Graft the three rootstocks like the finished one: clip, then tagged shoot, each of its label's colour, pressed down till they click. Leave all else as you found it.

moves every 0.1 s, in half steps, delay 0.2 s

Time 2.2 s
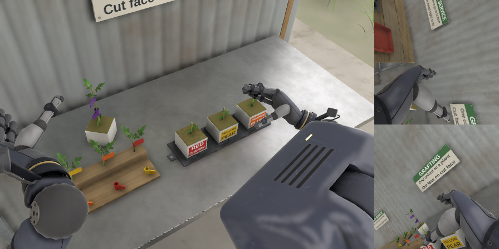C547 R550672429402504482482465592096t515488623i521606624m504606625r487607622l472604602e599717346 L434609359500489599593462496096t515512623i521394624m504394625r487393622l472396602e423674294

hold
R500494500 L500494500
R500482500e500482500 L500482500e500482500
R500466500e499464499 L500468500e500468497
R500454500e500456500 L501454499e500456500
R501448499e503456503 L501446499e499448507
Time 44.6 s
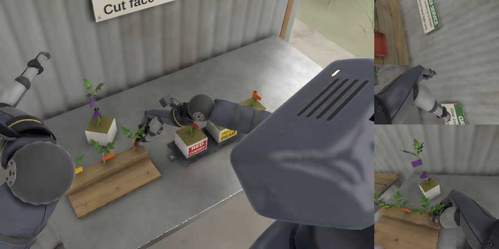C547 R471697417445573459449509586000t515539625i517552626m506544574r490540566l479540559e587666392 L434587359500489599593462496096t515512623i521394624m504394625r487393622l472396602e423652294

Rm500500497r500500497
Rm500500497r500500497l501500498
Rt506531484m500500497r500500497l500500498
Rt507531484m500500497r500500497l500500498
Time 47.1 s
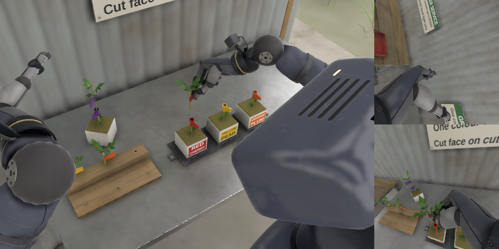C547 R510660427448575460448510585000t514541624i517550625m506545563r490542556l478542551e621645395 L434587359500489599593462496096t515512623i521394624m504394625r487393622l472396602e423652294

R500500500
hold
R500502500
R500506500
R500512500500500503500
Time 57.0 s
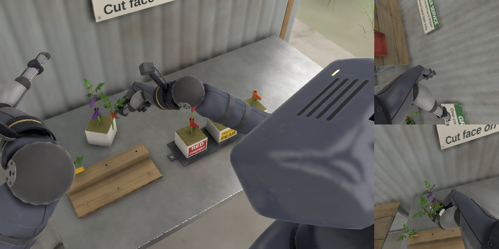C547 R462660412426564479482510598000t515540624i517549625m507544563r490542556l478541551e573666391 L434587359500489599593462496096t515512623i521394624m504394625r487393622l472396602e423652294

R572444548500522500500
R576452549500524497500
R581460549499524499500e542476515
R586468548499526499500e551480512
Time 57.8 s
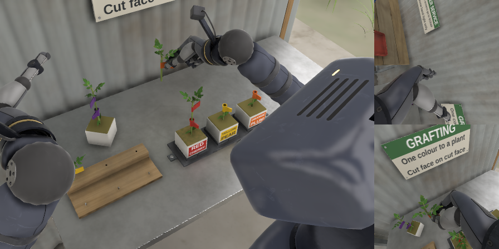C547 R495638433424565505516512598000t515540624i517549625m507544563r490542556l478541551e589656399 L434587359500489599593462496096t515512623i521394624m504394625r487393622l472396602e423652294

R596508535499528499500e565498487
R596516532500528500500e568500481
R594522528500526500500i506469482e570502477
R594528525499524499500e572502471
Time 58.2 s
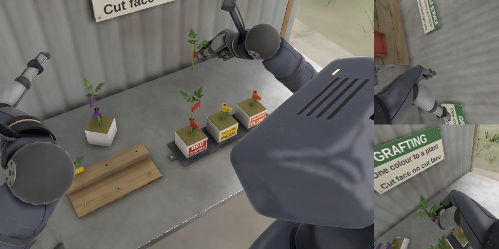C547 R518638444428566521538512592000t515540624i517550625m507545563r490543556l478542551e606655396 L434587359500489599593462496096t515512623i521394624m504394625r487393622l472396602e423652293

R593536521500524497500e574500467
R593542518500522497500
R589546514499520499500
R583550511500518500500
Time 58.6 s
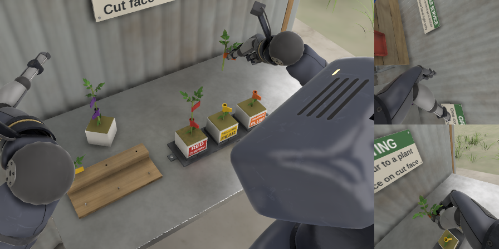C547 R536644449433567533553512584000t515540624i517550625m507545562r490543556l478542551e619655391 L434587359500489599593462496096t515512623i521394624m504394625r487393622l472396602e423652294

R572550508500514500500
R558548505499510499500
R541540502
R525532500e527494476
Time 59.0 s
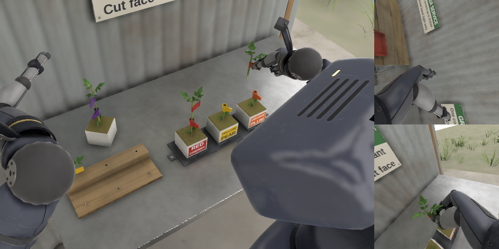C547 R555655452438567541563512577000t515540624i517550625m507545562r490543556l478542551e634654380 L434587359500489599593462496096t515512623i521394624m504394625r487393622l472396602e423652294

R511518500e514494489
hold
hold
hold
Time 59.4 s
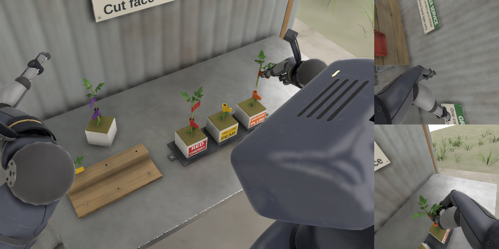C547 R561662452439567542565512575000t515540624i517550625m507545562r490543556l478542551e640653375 L434587359500489599593462496096t515512623i521394624m504394625r487393622l472396602e423652294

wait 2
R500504497
R499510496503502500500
R497512497
R499510499501500501500
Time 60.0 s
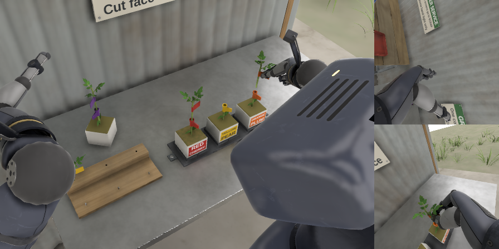C547 R561663452439567543565512575000t515540624i517550625m507545562r490543556l478542551e640654374 L434587359500489599593462496096t515512623i521394624m504394625r487393622l472396602e423652294

R500510500
R501512499
R500512500
R500510500
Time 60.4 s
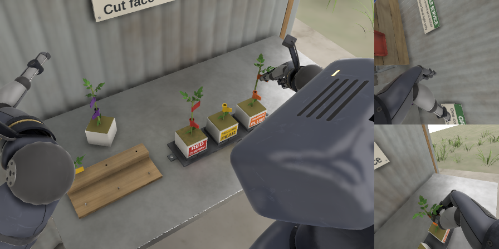C547 R561665452439567543565511575000t515540624i517550625m507545562r490543556l478542551e640655374 L434587359500489599593462496096t515512623i521394624m504394625r487393622l472396602e423652294

R499510499
R499510499
R500512500t507531484
R500512500
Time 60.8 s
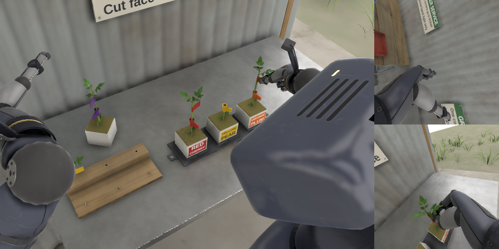C547 R561667451439566543565512575000t515540624i517550625m507545562r490543556l478542551e640656373 L434587359500489599593462496096t515512623i521394624m504394625r487393622l472396602e423652294

R500512500
R500512500
R499512499500500500500
R497516500
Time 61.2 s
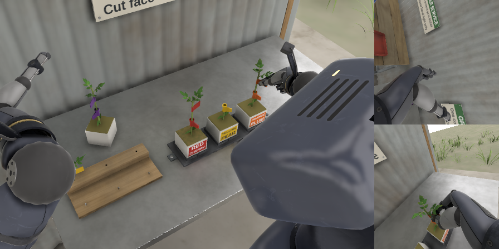C547 R561669452439566543565511575000t515540624i517550625m507545562r490543556l478542551e640657372 L434587359500489599593462496096t515512623i521394624m504394625r487393622l472396602e423652294

R497522500
R497526500
R496528501
R496530501
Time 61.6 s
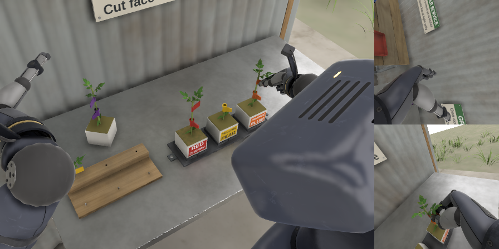C547 R561670451439565544565510575000t516540624i517550625m507545562r490543556l478542551e640658371 L434587358500489599593462496096t515512623i521394624m504394625r487393622l472396602e423652294

R496532501t503531484i506468481
hold
hold
R497516500497500500500t502521491i504478489e501498499
R503502497500500500500t501505498i501495498e510490496
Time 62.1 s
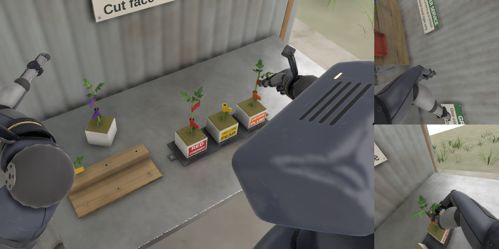C547 R561670451438565545565510575000t517540624i518550625m507545562r490543556l478542551e640659370 L434587358500489599593462496096t515512623i521394624m504394625r487393622l472396602e423652294

R521494488t500499500i500501500
R541488474t501498500i500502500
R549484461t500497500i500503500
R539488451t500496500i499506500m500500501r500500501l500500501 L504496496
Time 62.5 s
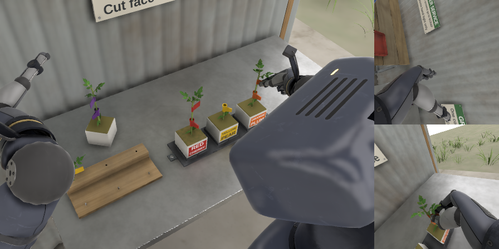C547 R564670450438565545565510575000t516538624i517552626m507545562r490543556l478542551e645655367 L434588359500490599592462496096t515512623i521394624m504394625r487393622l472396602e423652294

R504506438500494500500t499487500i498515500m500499505r500499502l501498503e519508456
R467524429500488500500t499489500i498515500m500497505r500498506l501497504e507516468
R443530427500484500500m500497506r500499504l500499504e496520482
R434532427500482500500m500500506l500499502e487522493
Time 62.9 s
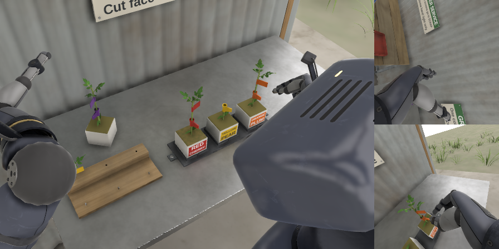C547 R569668440438565544564510576003t516533624i517558625m507545564r490542557l478542552e650655359 L435587359500489599593462496096t515512623i521394624m504394625r487393622l472396602e423652294

R430530431500480500500m500501505r500500502l500500502e483524500 L500500497
R426530435500478500500e477530505
R423530441500476500500m499500502r500500502l501500502e472534508
R419530445500474500500m499500502r500500502e463540508
